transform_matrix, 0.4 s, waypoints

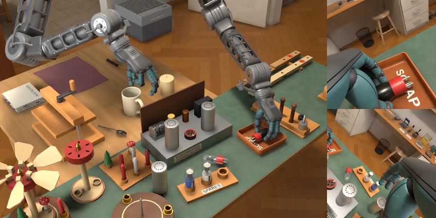R 475 -41 1063, 2 1 -100, 79 61 2, 71, tips 15 4 125, 24 90 125, 6 90 126, -10 40 66. L 514 386 784, 8 -20 -98, -94 -34 0, 34, tips 15 -20 124, 23 -69 125, 6 -69 125, -10 -42 60. Base. Camera 1513 -232 1770, -77 19 -61, 27 96 -4
right matrix: -0.613 0.790 0.015 0.475 0.790 0.613 0.006 -0.041 -0.004 0.016 -1.000 1.063; gripper: 0.071; thumb: 0.015 0.004 0.125; index: 0.024 0.090 0.125; middle: 0.006 0.090 0.126; ring: -0.010 0.040 0.066
left matrix: 0.334 -0.939 0.076 0.514 -0.918 -0.343 -0.198 0.386 0.212 -0.003 -0.977 0.784; gripper: 0.034; thumb: 0.015 -0.020 0.124; index: 0.023 -0.069 0.125; middle: 0.006 -0.069 0.125; ring: -0.010 -0.042 0.060
base: 0.000 0.000 0.000

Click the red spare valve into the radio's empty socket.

right matrix: -0.614 0.789 0.016 0.475 0.790 0.613 0.010 -0.040 -0.003 0.019 -1.000 1.063
left matrix: 0.334 -0.939 0.079 0.515 -0.919 -0.343 -0.193 0.386 0.209 -0.008 -0.978 0.785; gripper: 0.070; thumb: 0.015 -0.005 0.124; index: 0.023 -0.090 0.125; middle: 0.006 -0.090 0.125; ring: -0.010 -0.040 0.065
